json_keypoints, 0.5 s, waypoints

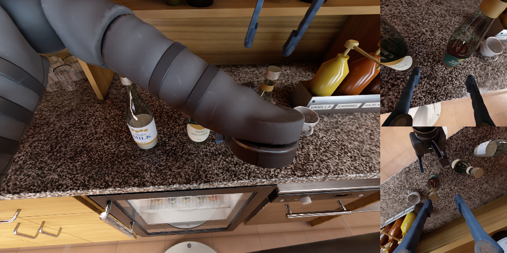R 433 -214 324, 19 1 -98, 41 91 8, 62. L 358 -192 91, 52 -26 -81, -33 -94 10, 124. Camera 97 -10 474, 65 -8 -76, -12 -99 0
{"right": {"points": [410.1, -214.7, 441.3, 416.1, -251.0, 320.0, 449.6, -176.8, 327.0]}, "left": {"points": [296.3, -160.2, 189.0, 334.7, -259.6, 98.3, 381.8, -124.3, 84.2]}}

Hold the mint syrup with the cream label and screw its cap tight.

{"right": {"points": [395.6, -155.3, 435.5, 461.5, -173.1, 328.7, 401.3, -119.8, 314.0]}, "left": {"points": [272.1, -101.3, 201.6, 320.6, -191.3, 106.0, 348.0, -50.3, 95.6]}}
